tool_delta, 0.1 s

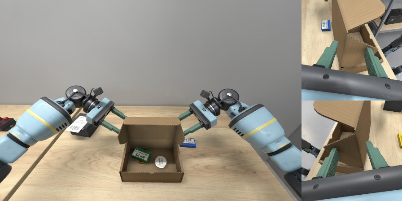R 126 361 352, -86 46 -24, -32 -10 94, 56. L -119 352 355, 85 45 -28, -36 11 -93, 56. Base. Camera 550, 0 56 83, 100 0 0

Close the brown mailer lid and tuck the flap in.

R504499512498498496495 L503503513502498504498 B500500500
